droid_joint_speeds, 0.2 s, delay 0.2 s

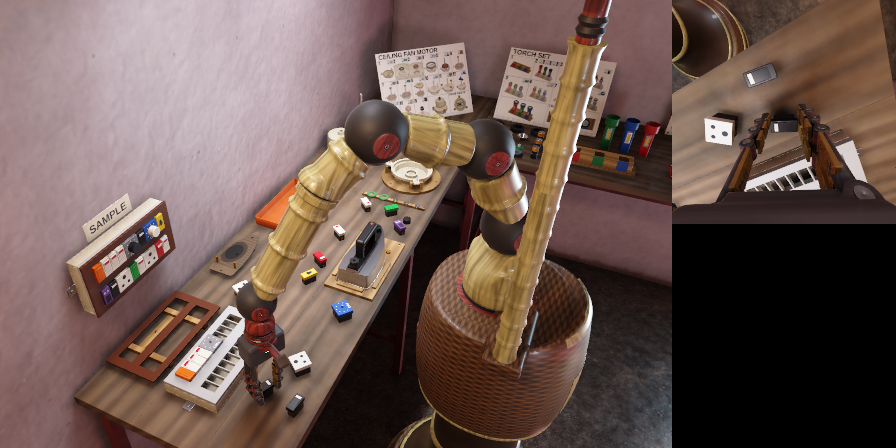R joints -42 26 35 89 0 29 66, 448 375 44, 1 0 -100, 41 91 0, 43. Torso joints 262. Base. Camera -47 1026 1122, 35 -72 -61, -90 -44 0

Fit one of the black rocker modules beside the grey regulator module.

[0.13, -0.13, -0.12, 0.00, 0.03, 0.26, -0.88, 0.75, 0.000, 0.000, 0.000, 0.00]
